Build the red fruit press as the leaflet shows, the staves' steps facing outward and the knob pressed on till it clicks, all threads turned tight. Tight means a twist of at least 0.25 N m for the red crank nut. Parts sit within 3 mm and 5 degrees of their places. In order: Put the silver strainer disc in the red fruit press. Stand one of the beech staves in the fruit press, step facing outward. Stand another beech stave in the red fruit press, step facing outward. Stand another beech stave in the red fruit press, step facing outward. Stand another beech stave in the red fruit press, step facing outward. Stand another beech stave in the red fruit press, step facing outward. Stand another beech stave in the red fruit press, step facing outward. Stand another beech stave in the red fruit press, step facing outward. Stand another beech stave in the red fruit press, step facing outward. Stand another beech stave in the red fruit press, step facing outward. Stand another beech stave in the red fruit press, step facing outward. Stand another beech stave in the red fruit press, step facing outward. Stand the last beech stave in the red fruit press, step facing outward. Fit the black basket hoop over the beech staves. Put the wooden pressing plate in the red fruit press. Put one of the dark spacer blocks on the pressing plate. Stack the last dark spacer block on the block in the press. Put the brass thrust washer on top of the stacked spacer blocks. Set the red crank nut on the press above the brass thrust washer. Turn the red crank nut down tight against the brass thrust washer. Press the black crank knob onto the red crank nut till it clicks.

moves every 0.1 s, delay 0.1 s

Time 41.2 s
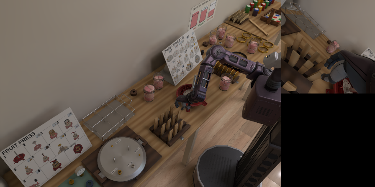C547 R561790487501600500430500572020t513523605i520555605m506556606r492533555l482533550e606710520

hold
hold
hold
hold
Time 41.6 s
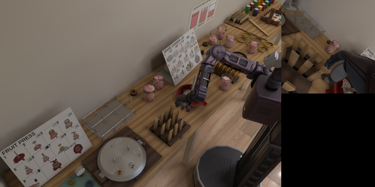C547 R561790487500600500430500571020t513523605i520555605m506556606r492533555l482533550e606709520

R502500499
hold
hold
hold
R500510500
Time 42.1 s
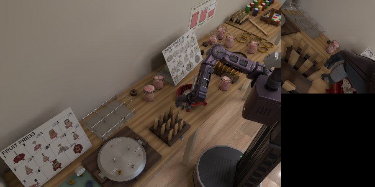C547 R561790487500600500430500571020t513523605i520555605m506556606r492533555l482533550e606709520

R501521500
R501525499
R501521499
R500512499e497513501
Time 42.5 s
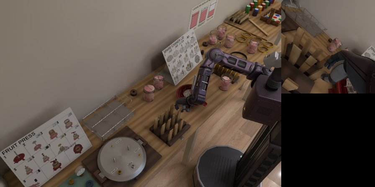C547 R562798488500600500430500571020t513523605i520555605m506556606r492533555l482533550e605714520

hold
hold
hold
Rt500506499i500496500m500494499
R501500499
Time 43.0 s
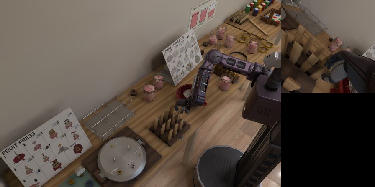C547 R561800488500600500430500571020t513523605i520555605m506556606r492533555l482533550e604717520

Rt500506500i500496500m500494500
Ri500496500m500495500
Rt500503500i500496500m500495500
Rt500505500i500496500m500495500
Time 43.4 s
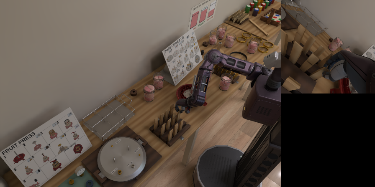C547 R561800488500600500430500571008t513529605i520550605m506549605r492533555l482533550e604718520

Rt500502500i500495500m500499500
Rt500500499i500495500
Rt500506498i499499499m499497498
Rt500508498m499496499r500500498l501500498
